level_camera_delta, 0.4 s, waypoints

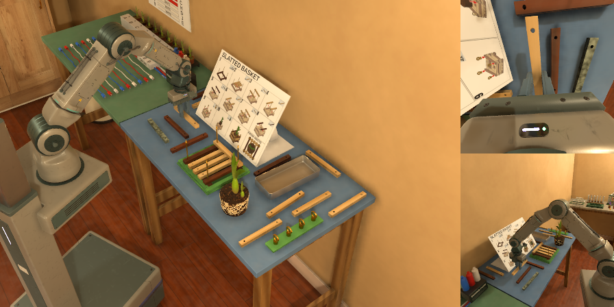R -209 1240 1647, 1 100 0, -81 0 -59, 17. Base. Camera 1298, -1 66 75, 100 2 0

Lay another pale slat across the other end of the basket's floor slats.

R525412376500500501483
